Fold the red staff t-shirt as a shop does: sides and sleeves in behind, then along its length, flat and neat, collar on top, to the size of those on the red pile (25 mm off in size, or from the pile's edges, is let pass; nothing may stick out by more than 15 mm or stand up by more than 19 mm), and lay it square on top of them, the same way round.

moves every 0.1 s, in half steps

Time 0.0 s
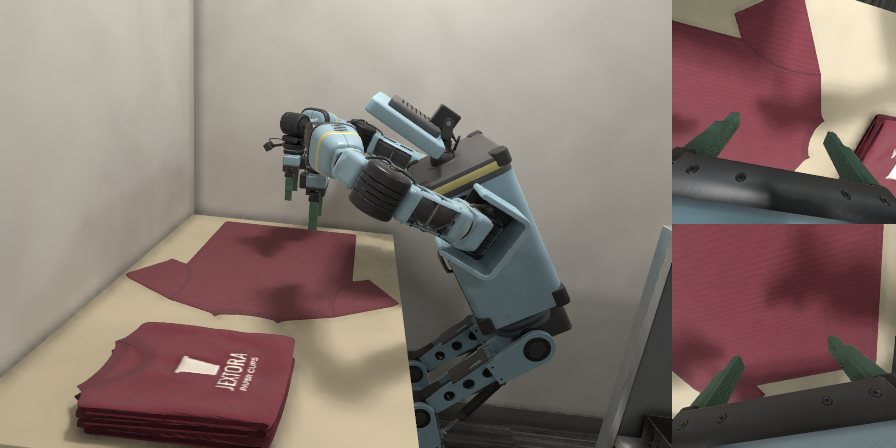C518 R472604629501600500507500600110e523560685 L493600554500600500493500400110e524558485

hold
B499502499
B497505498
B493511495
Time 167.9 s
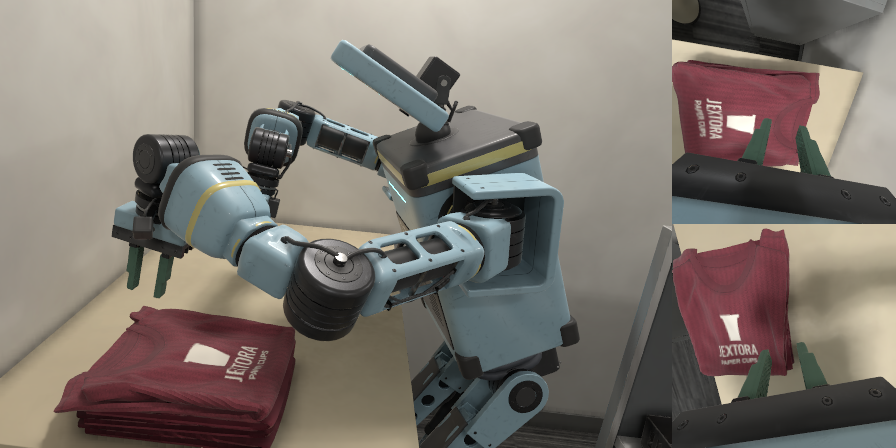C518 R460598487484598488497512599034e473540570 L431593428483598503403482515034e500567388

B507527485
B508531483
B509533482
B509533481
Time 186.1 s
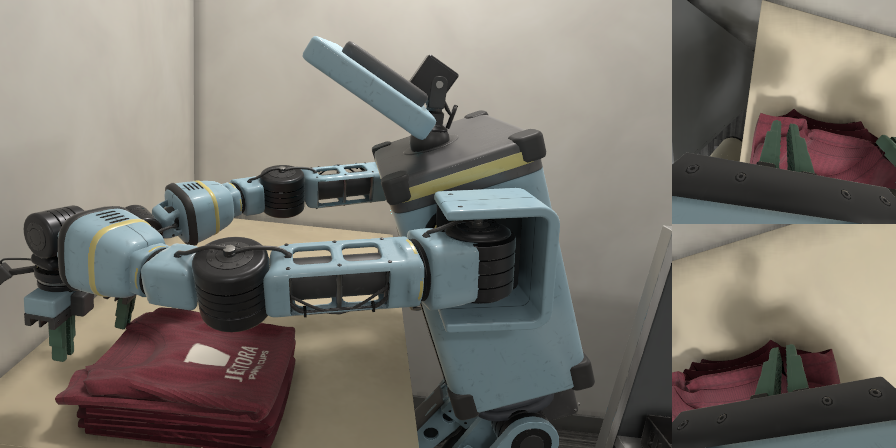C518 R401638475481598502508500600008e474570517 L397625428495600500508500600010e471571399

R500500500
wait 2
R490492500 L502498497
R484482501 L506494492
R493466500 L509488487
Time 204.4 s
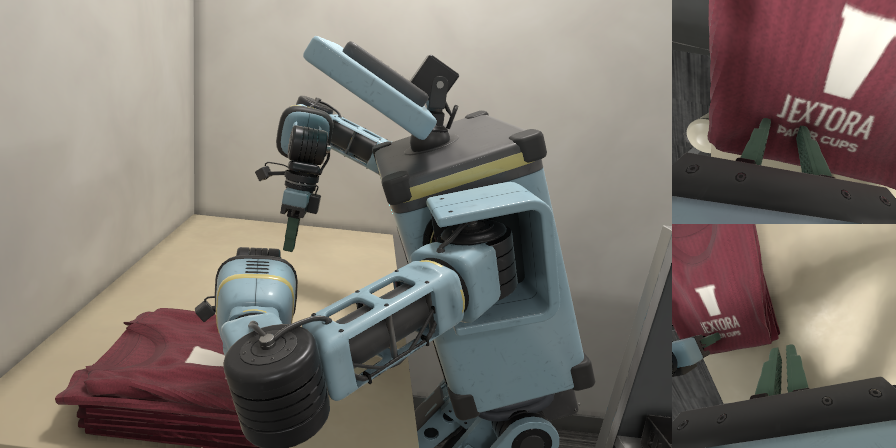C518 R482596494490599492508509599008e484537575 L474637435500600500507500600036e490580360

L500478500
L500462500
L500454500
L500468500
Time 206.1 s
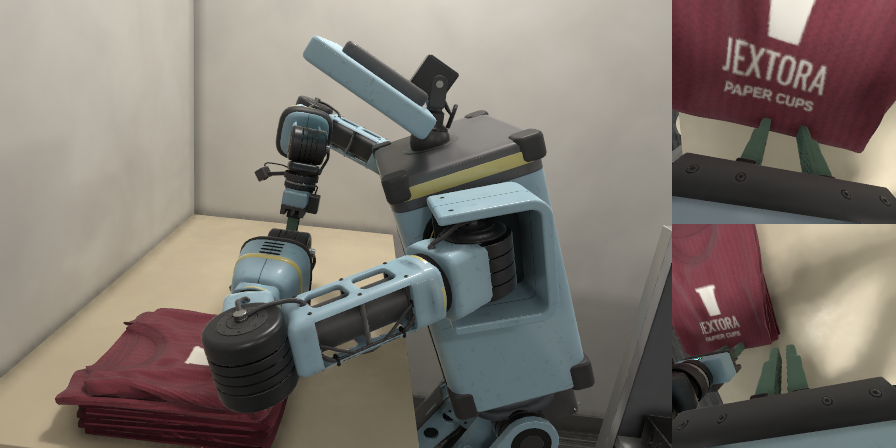C518 R482596494490599492508509599008e484537575 L484635452500600500507500600036e481583375

L500520500
hold
L500490500
L500476500
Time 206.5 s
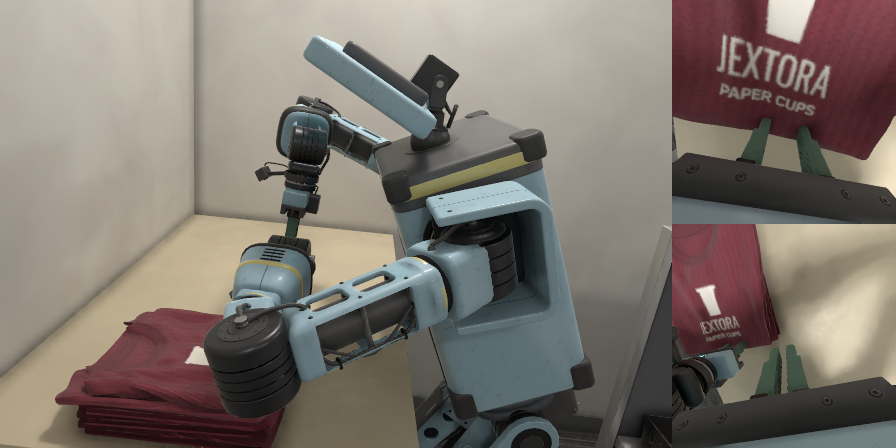C518 R482596494490599492508509599008e484537575 L484637452500600500508500600036e481583375

L500458500
L501450496
L498466479
L494492462
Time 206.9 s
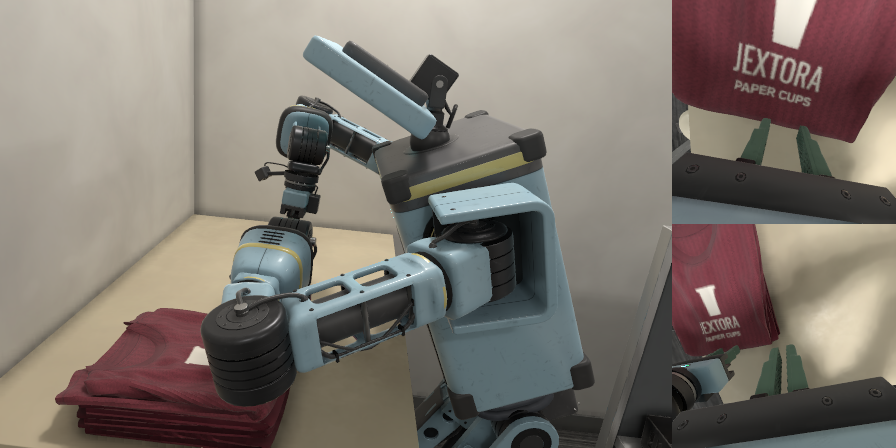C518 R482596494490599492508509599008e484537575 L484629451500600500508500600036e481579373

L495522468
L499542487
L500546500e506520499
L499538502e503512499
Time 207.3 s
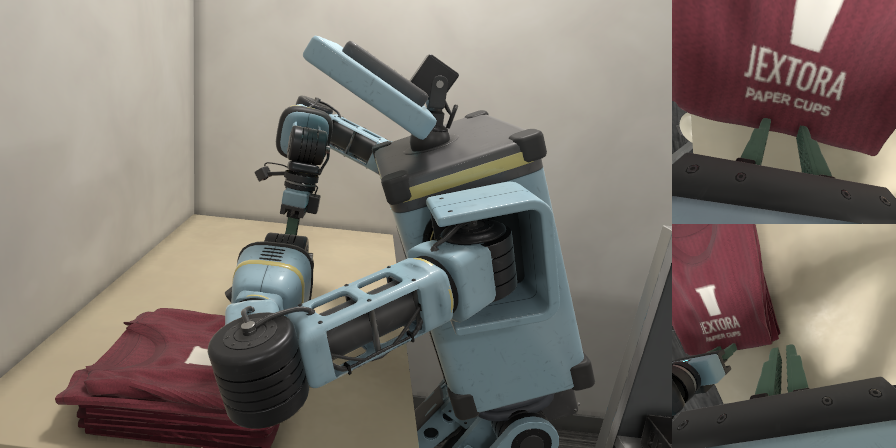C518 R482596494490599492508509599008e484537575 L484635446500600500507500600036e484582369

L498520499
L501504498
L500488500
L500474500
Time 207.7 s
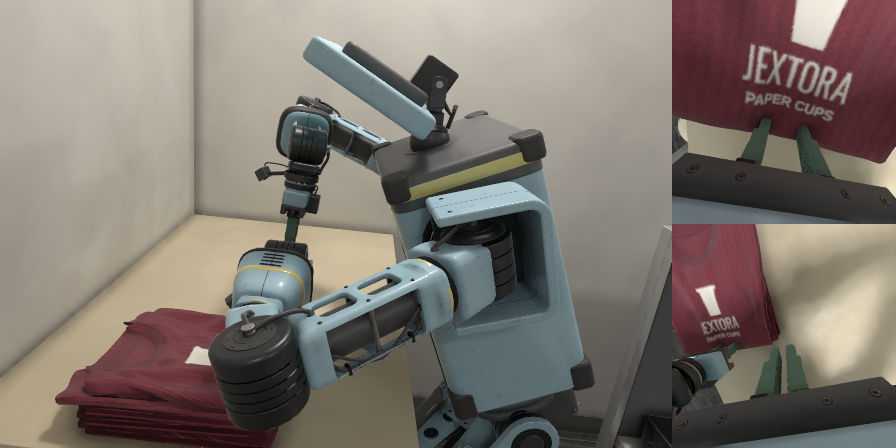C518 R482596494490599492508509599008e484537575 L484637446500600500507500600036e484582369

L500458500
L501452496
L497466466
L494488435
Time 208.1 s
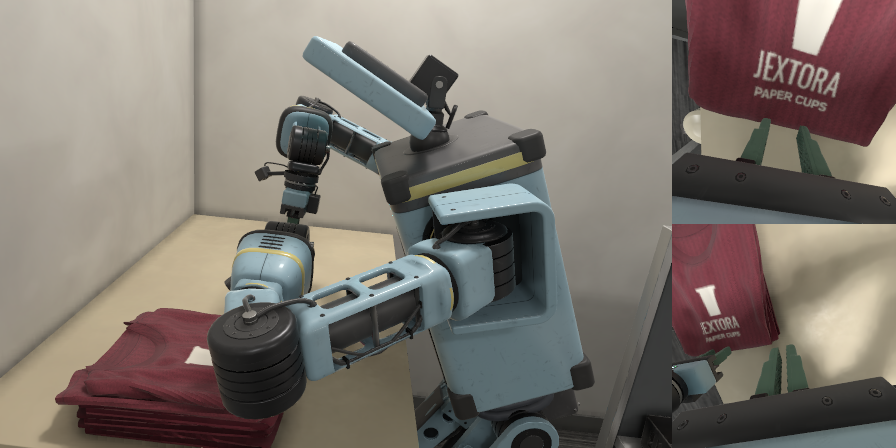C518 R482596494490599492508509599008e484537575 L484629445500600500508500600036e485578366

L494500421
L494506423
L497524454
L499542484
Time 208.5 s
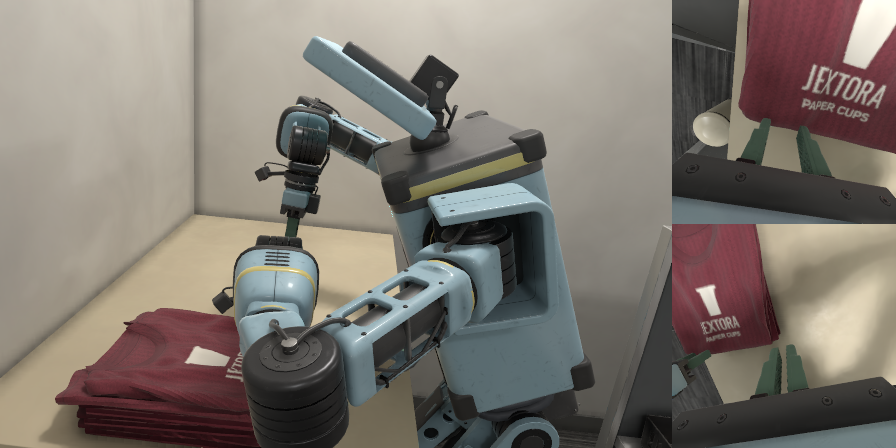C518 R482596493490599492507509599008e484537575 L482630429500600500507500600036e496577353

L498544499e504514501
L497536501
L499520502
hold
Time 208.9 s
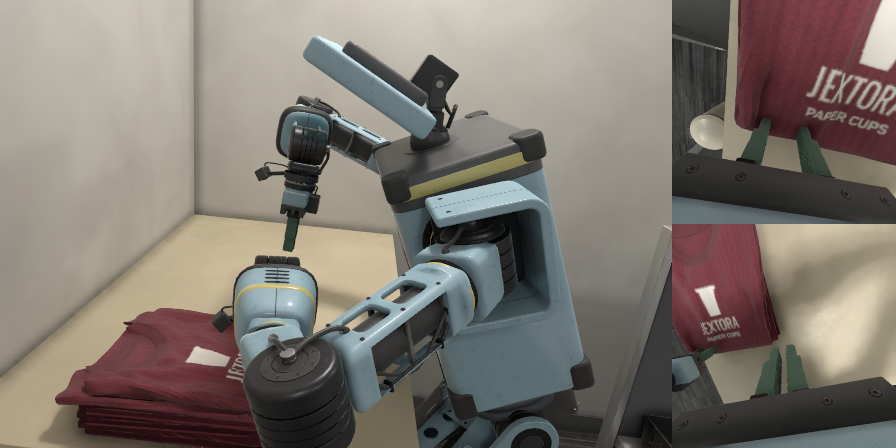C518 R482596494490599492508509599008e484537575 L482637429500600500507500600036e496579353

L500492500
L500478500
L500460500
L501450496
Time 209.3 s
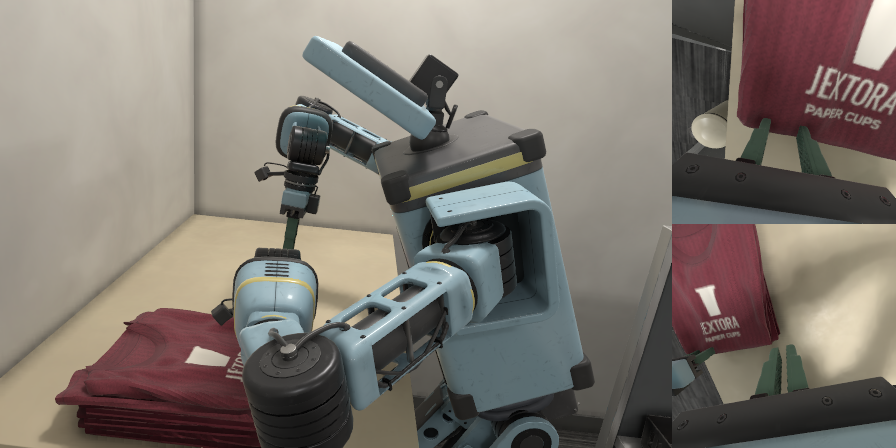C518 R482596494490599492508509599008e484537575 L482633429500600500507500600036e496578353

L498464479
L494488462
L494500469
hold
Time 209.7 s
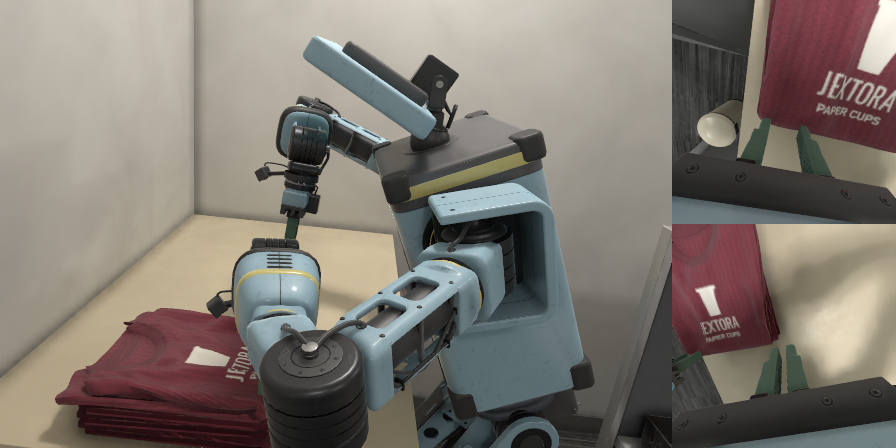C518 R482596494490599492508509599008e484537575 L481628423500600500507500600036e500575349

hold
hold
hold
L501522498
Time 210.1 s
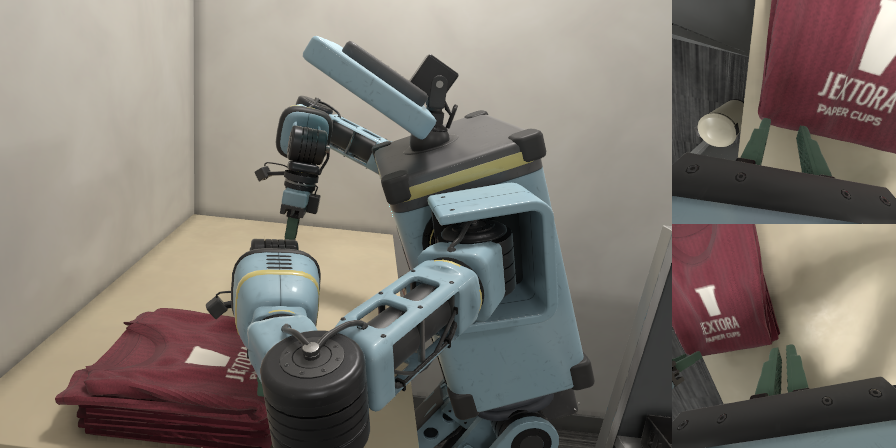C518 R482596494490599492508509599008e484537575 L481628423500600500508500600036e500575349

L500544500
L500548500
L500536500
L500520500
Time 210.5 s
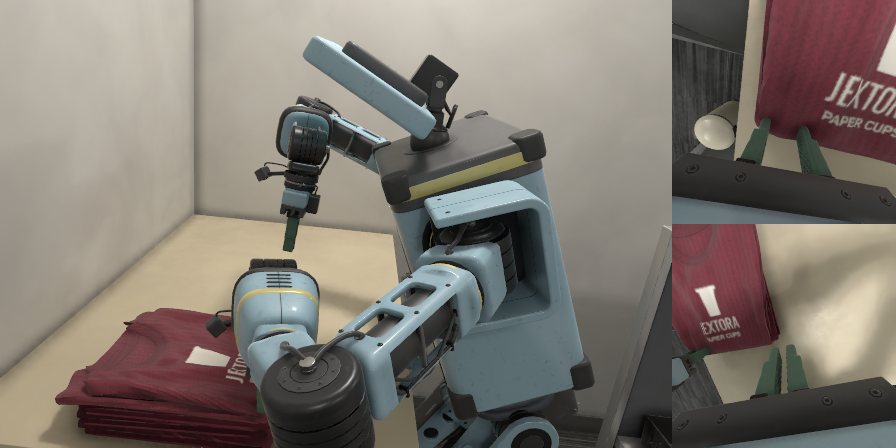C518 R482596494490599492508509599008e484537575 L481637423500600500507500600036e501579349

L500506500
L500492500e497488498
L500478500
L500460500
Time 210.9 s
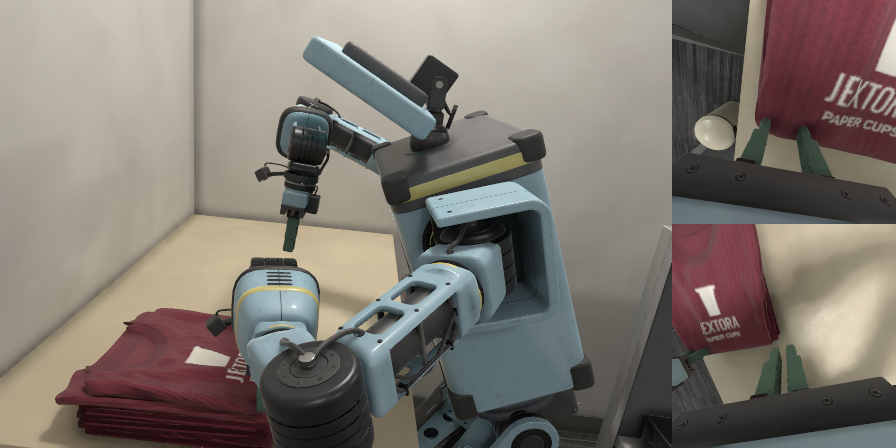C518 R482596494490599492508509599008e484537575 L481635423500600500507500600036e500577349

L500452500500498500500
L498466499500494500500
L497488498500486500500
L495498497500478500500
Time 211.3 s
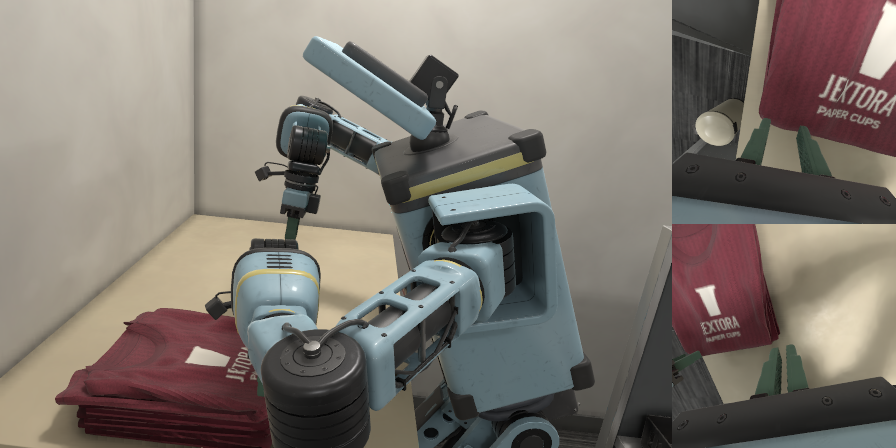C518 R482596494490599492508509599008e484537575 L481628423500600500502500600036e500574348

L492500497500472500500
L491500496500466500500
L491502496500462500500
L491500496500460500500
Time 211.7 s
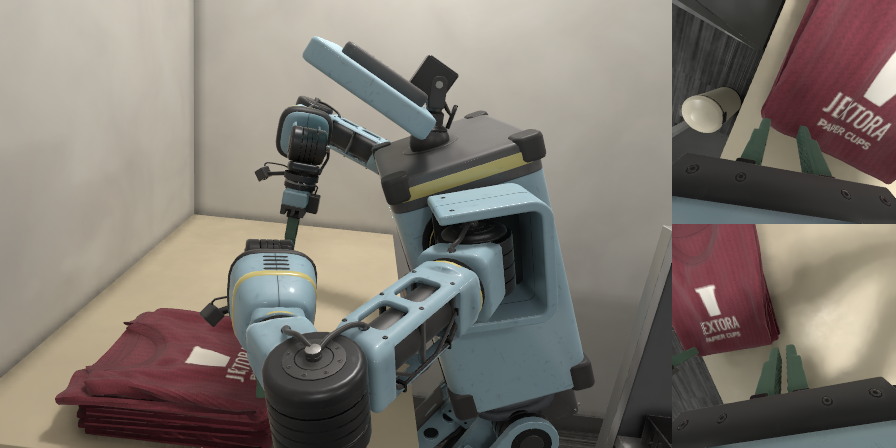C518 R482596494490599492508509599008e484537575 L479628422500600500482500598036e500575348

L491500496500460500500
L489500495500462500500
L489500495500462500500e501496498
L491500496501460498500e501494498
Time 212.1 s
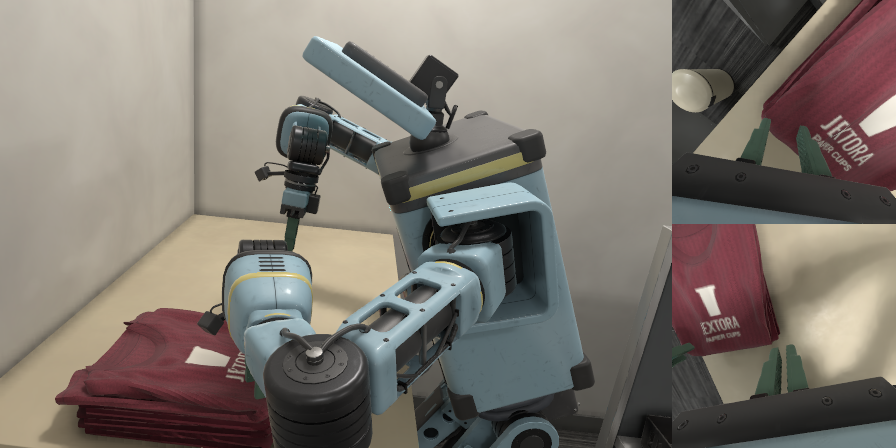C518 R482596494490599492508509599008e484537575 L477628421500600500451500587036e501575348

L491500496500460500500
L491500496500460500500
L491500496500462500500
L489500495500462500500
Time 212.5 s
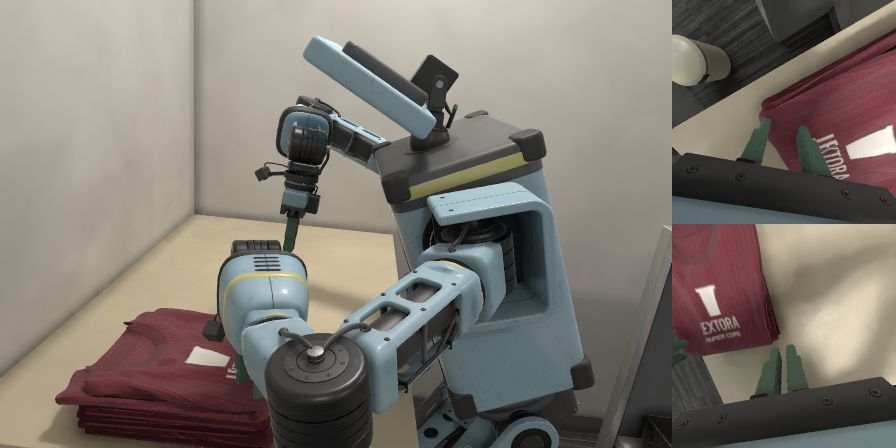C518 R482596494490599492508509599008e484537575 L475628421500600500430500571036e501575348

L489500495500460500500
L491500496500460500500
L491500496500462500500
L491500496500462500500
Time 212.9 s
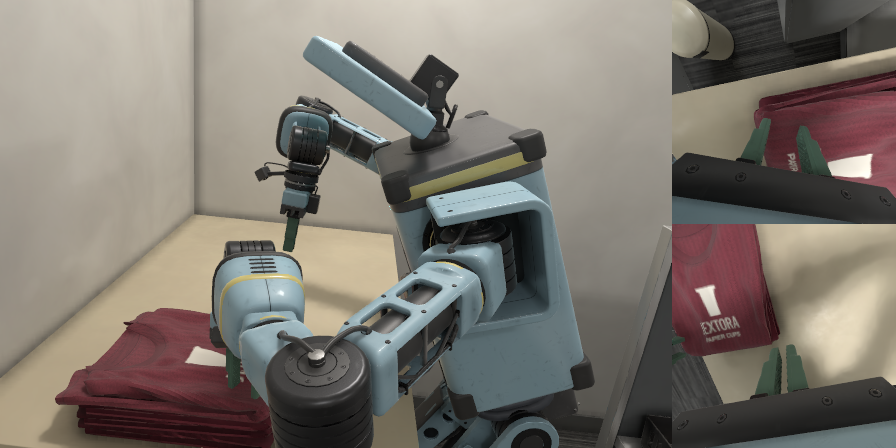C518 R482596494490599492508509599008e484537575 L473628419500600500411500545036e501576348

L491500496500460500500
L491500496500464500500
L491500496500468500500e498494499
L494500498500476500500
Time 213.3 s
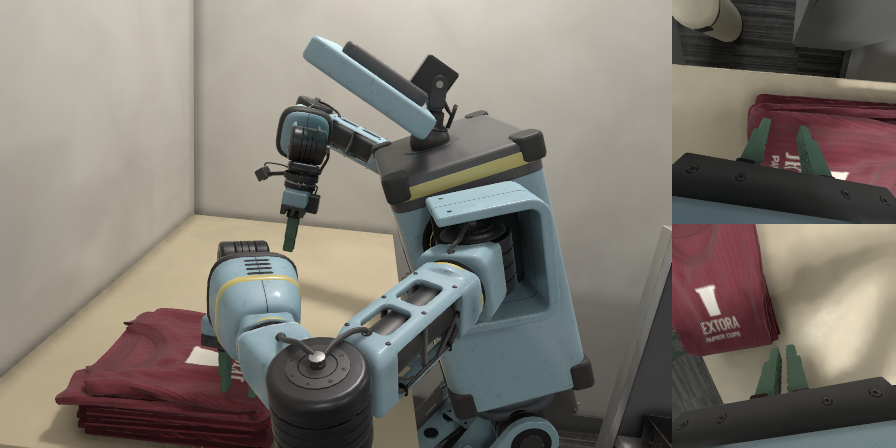C518 R482596494490599492508509599008e484537575 L471628419500600500402500519036e501576348

L496504499500482500500
L498522499
L498542499
L500546500
